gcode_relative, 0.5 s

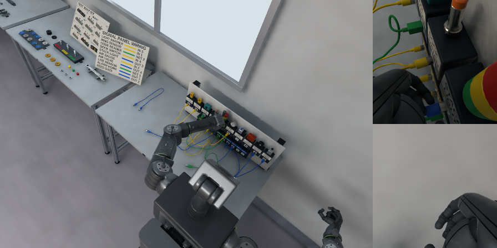R 507 -402 390, 56 79 -26, 82 -57 0, 14, tips 14 21 90, 14 58 92, 5 36 63, -9 34 55, -18 33 50. L 691 256 145, 54 -44 -72, 9 -81 57, 14, tips 14 -21 91, 14 -58 91, 5 -37 62, -8 -34 55, -18 -33 50. Base. Camera -249 -70 1390, 52 32 -79, 66 -74 13

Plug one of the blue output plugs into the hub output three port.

T1 G91 G1 X0.0 Y0.0 Z0.0 A0.0 B0.0 C0.0 S14.1
T2 G91 G1 X-50.9 Y13.9 Z29.7
T2 M100 (middle) 0.1 0.2 -1.3
